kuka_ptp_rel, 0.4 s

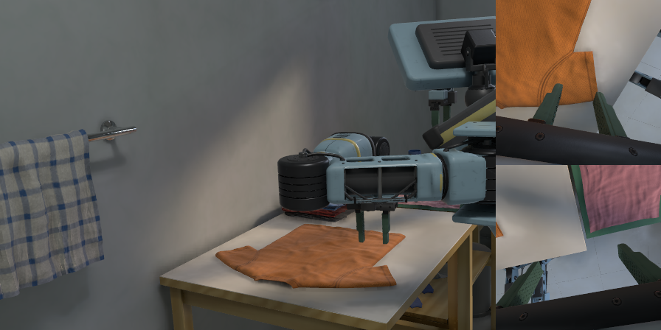R joints 49 115 1 112 119 -96 20, 366 -474 1028, 0 0 -100, 0 -100 0, 110. L joints 124 37 -89 133 92 -90 15, 359 119 847, -1 0 -100, -99 -15 1, 46. Torso joints 312. Base. Camera -145 1328 1280, 57 -80 -18, -82 -56 -7

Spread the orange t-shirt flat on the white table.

L: PTP_REL {A1 -2.09, A2 3.09, A3 -1.45, A4 4.53, A5 -3.18, A6 0.74, A7 -8.47}
L: GRIP(38.9)
